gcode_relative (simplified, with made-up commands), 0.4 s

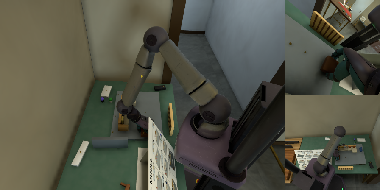R 342 -13 43, -2 0 -100, -90 -44 2, 53, tips 15 13 124, 24 80 125, 7 80 125, -10 43 56, -22 42 51. Base. Camera 112 560 889, 31 -67 -68, -89 -45 4

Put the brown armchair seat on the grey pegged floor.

G91 G1 X0.0 Y0.0 Z-0.6 A0.0 B0.0 C0.0 S55.7
M100 (thumb) -1.5 -26.3 4.1
M100 (index) 1.0 12.8 1.3
M100 (middle) 0.8 12.7 1.9
